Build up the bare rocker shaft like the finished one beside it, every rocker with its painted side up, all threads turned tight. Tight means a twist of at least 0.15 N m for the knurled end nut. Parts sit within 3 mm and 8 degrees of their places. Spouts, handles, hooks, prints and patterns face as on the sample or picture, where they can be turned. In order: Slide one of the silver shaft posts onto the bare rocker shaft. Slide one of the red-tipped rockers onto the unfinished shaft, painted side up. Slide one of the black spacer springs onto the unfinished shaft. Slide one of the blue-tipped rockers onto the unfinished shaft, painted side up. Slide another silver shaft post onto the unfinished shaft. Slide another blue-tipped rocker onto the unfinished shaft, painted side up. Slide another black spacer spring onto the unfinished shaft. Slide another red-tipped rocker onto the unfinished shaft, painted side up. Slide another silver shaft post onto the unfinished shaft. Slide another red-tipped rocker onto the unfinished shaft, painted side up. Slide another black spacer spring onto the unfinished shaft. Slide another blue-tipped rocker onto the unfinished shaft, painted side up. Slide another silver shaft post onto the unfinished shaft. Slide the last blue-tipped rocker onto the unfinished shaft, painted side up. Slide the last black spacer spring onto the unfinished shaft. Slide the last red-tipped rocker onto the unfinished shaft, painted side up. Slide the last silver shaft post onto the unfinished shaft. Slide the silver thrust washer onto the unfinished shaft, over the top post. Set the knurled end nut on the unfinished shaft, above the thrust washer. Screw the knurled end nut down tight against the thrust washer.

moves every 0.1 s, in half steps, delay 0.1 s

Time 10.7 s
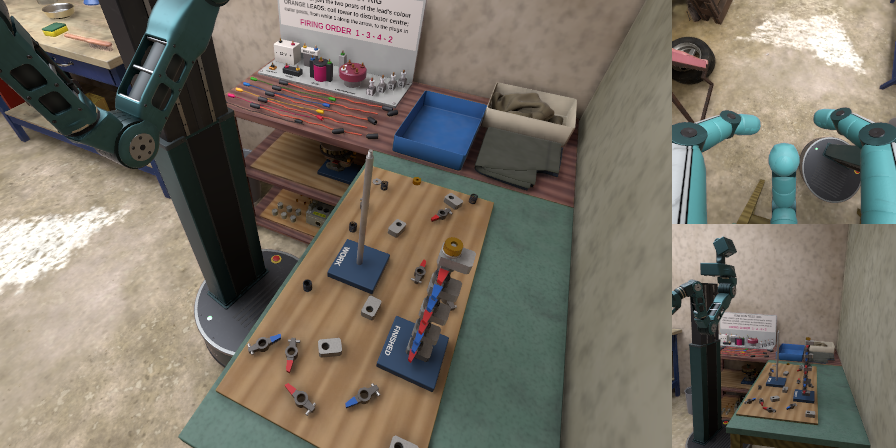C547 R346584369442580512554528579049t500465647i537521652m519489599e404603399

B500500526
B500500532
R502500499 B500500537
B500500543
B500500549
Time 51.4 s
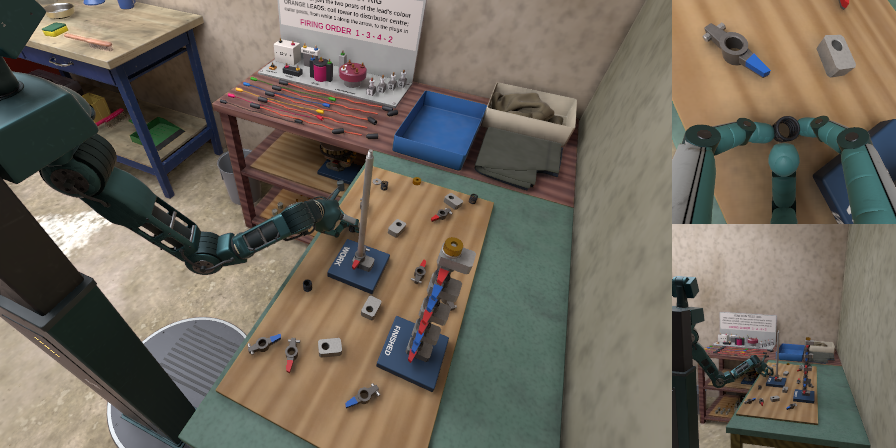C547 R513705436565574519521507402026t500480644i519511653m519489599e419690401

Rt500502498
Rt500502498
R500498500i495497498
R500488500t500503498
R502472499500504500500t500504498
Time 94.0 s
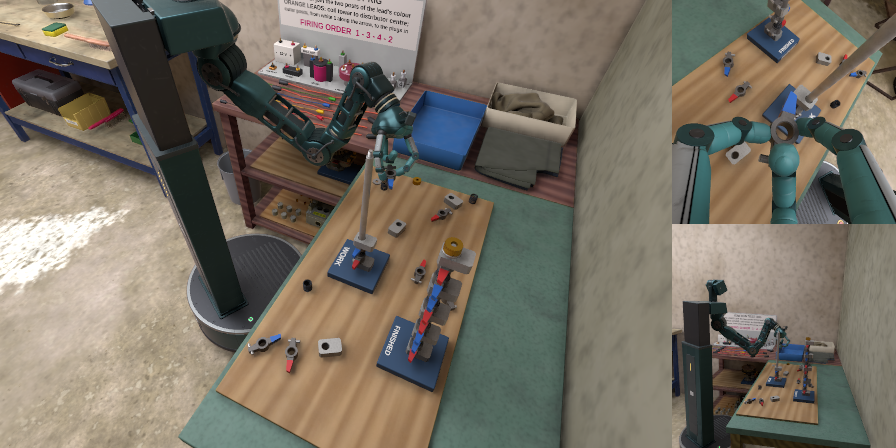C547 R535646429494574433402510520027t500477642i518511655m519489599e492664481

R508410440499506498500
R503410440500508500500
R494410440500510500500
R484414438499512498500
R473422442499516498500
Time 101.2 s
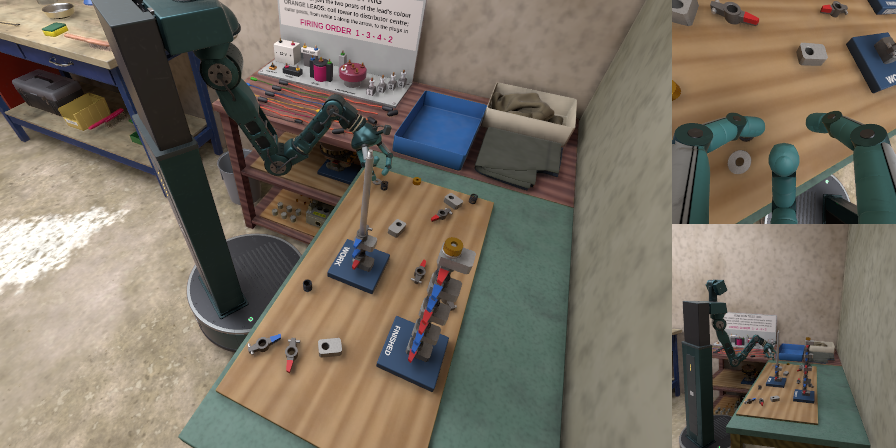C547 R534691483529573438407507465041t500470647i530517652m519489599e454696506

R506514538500486500500
R502506517500492500500
hold
hold
hold
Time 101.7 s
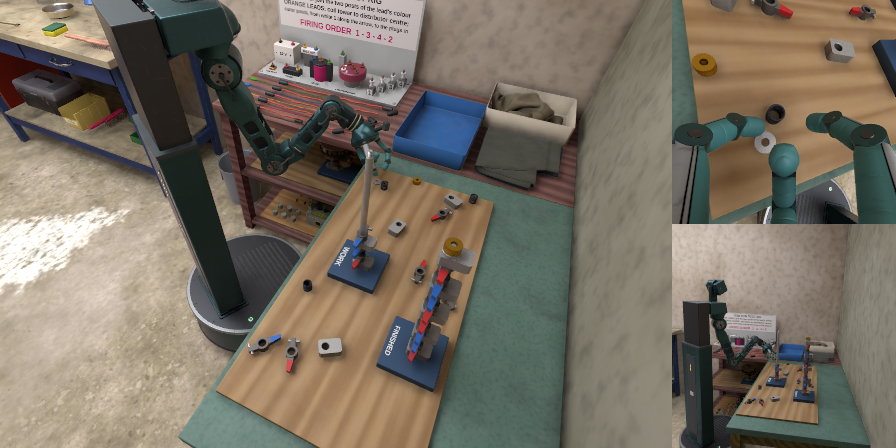C547 R535694490535573441411508456041t500470647i530517652m519489599e451697508

R506506495t500500499
R515512490
R521524485
R525536483t500501498
R520538486
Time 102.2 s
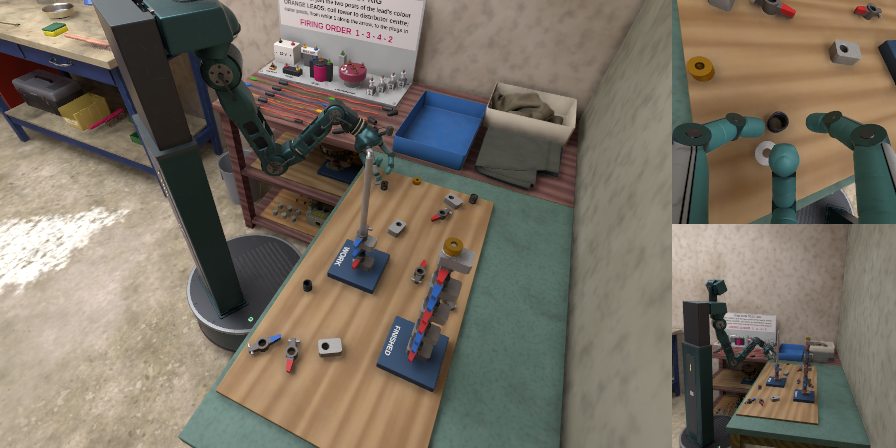C547 R539698487535573441410507456041t500470646i530517652m519489599e451697507

R509532491t500502498
R502526495
R501520497
R500512500
hold
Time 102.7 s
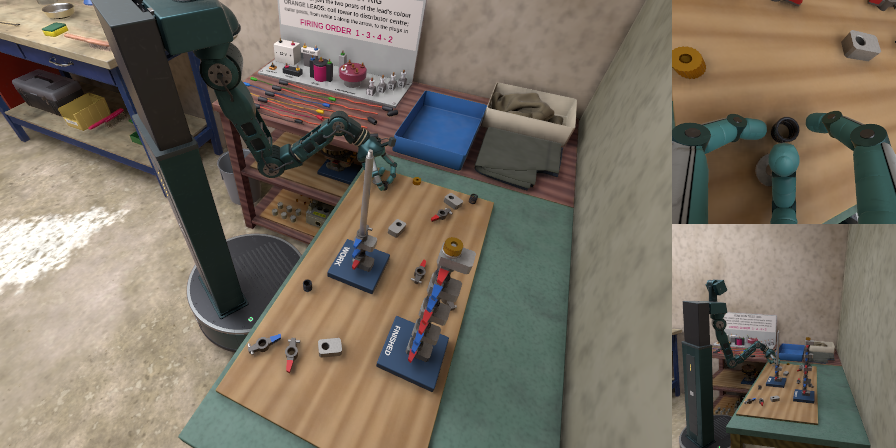C547 R541705486535573442410507456039t500472644i530517652m519489599e449698506

hold
R500498500
hold
hold
Rt500509499i496498501
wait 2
Rt500502500i496498501
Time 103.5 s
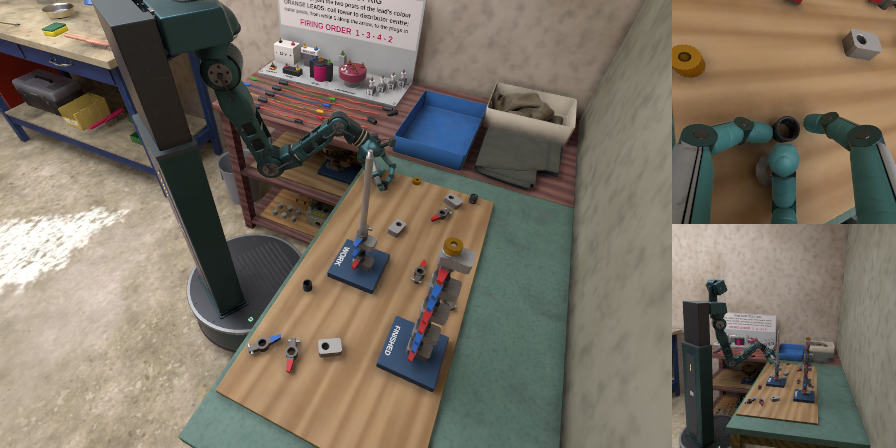C547 R541705486535573442410508456032t500479643i527516653m519489599e448698506

Ri495497500
Rt500500501i495497500
Ri494497499
Ri494497499
Ri494497499
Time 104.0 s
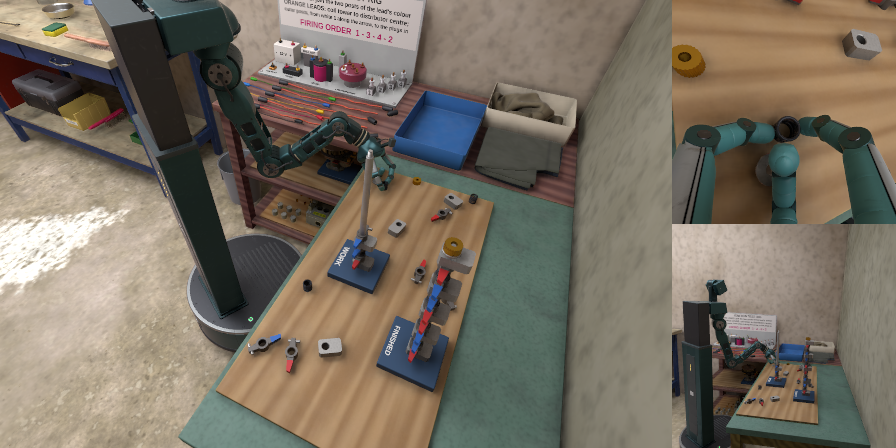C547 R541705486535573442410508456026t500480644i520512653m519489599e448698506

Ri494497499
Rt500501499i494497499
Ri494496498
R500498500t500500498
R499486498
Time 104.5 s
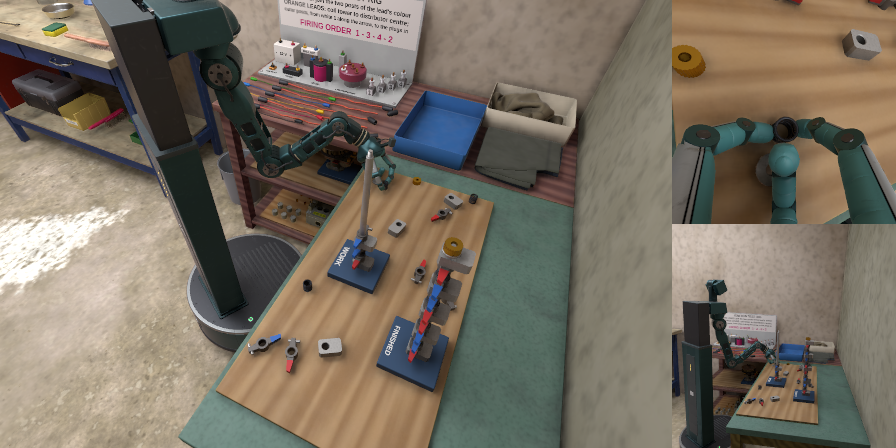C547 R541705486535573441410508456024t500479644i517510653m519489599e448698506

R500470496501502502500t500501498
R500446482501510502500t500504497
R501426466500516500500
R501414453500522500500
R501408444500526500500
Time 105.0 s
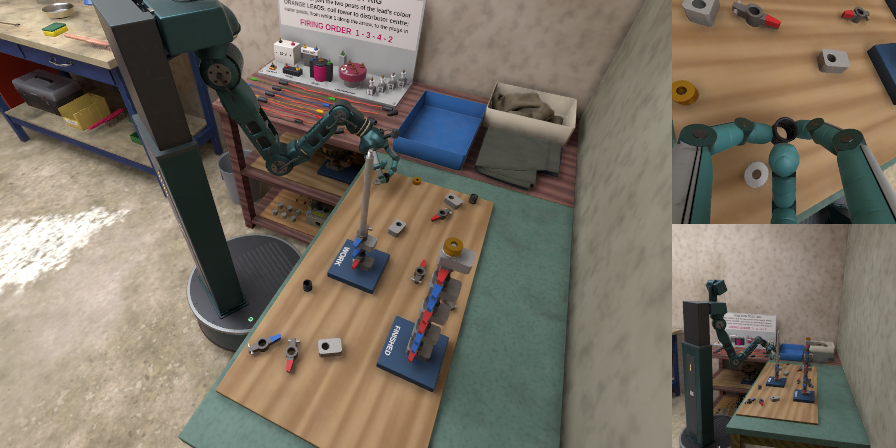C547 R540692480530574439407507464024t500479642i516509653m519489599e456695506

R499408440500528500500
R497408441500528500500
R497410441500528500500
R496410439498528501500
R495410437498528501500
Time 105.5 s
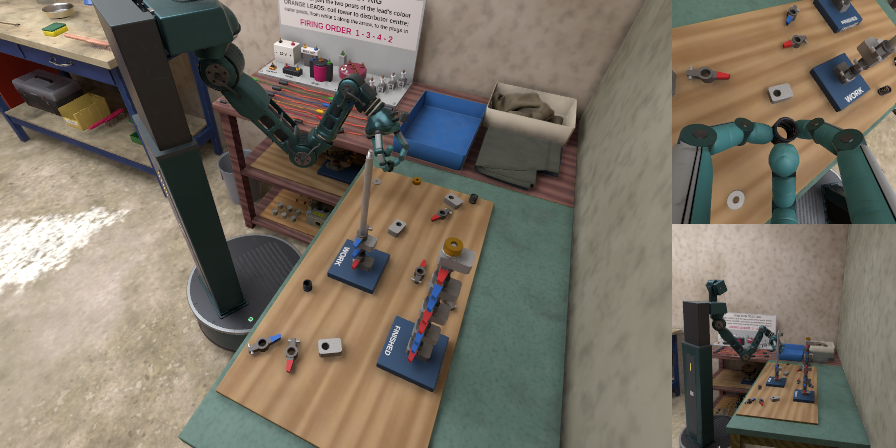C547 R539667464513574434401508489024t500479642i516509653m519489599e477683502

R496410439500528500500
R493410438500528500500
R491410437500526500500
R491412437500524500500
R491412437500524500500
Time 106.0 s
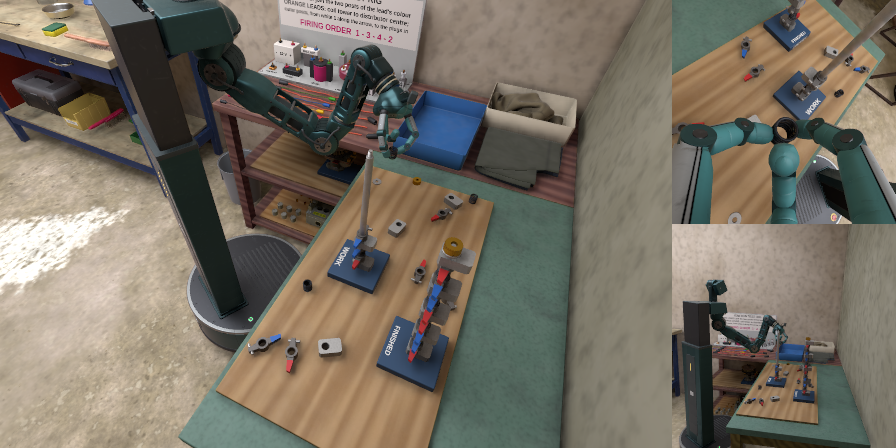C547 R537643447496574433401507514024t500479642i516509653m519489599e494664494

R489412438498524501500
R484414438498522501500
R481414436500520500500
R479418432500520500500
R475422429500518500500
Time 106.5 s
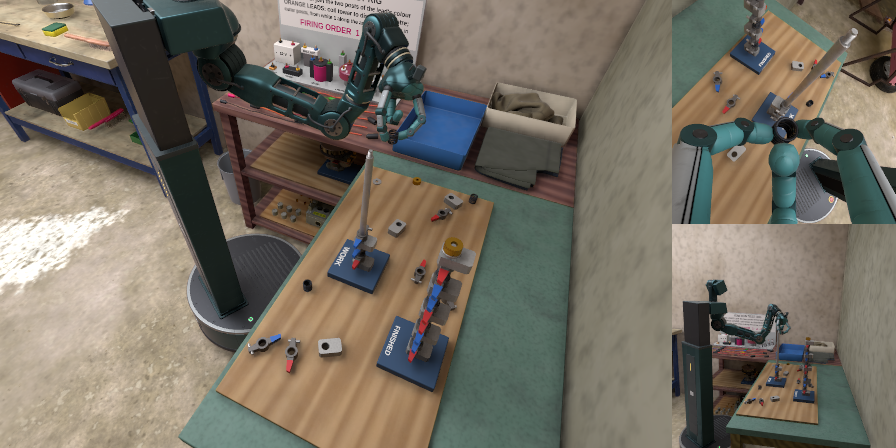C547 R532620430481574436406507535024t500479642i516509653m519489599e503642481

R470428428499514498500
R461438423499512498500
R452452419498510501500
R446478420
R447500426
